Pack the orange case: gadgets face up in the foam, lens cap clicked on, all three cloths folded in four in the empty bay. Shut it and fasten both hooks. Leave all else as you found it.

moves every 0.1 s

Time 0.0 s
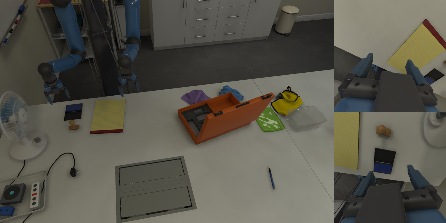C547 R333751508500600500414500448094e352716582 L440750524500600500415500448094e442709602

hold
B502499500
B509497500
B517494500
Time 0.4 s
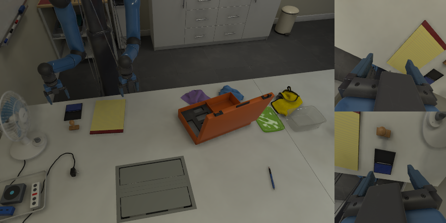C547 R333750506500600500414500448094e352717580 L440750522500600500415500448094e443709600

B525491500
L501502496 B530488500
B532487501
B531488501
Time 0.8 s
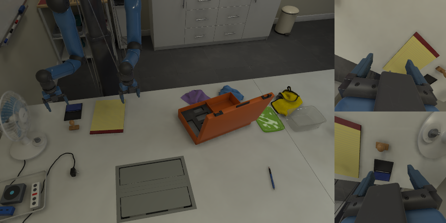C547 R336751491500600500415500448094e354716567 L443751507500600500415500448094e445709587

B528490500
B523492500
B515494500
B507497500
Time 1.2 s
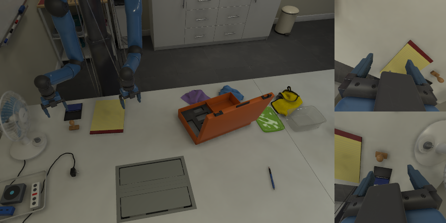C547 R338751481500600500415500448094e356716556 L445751497500600500415500448094e447709576

hold
hold
hold
hold
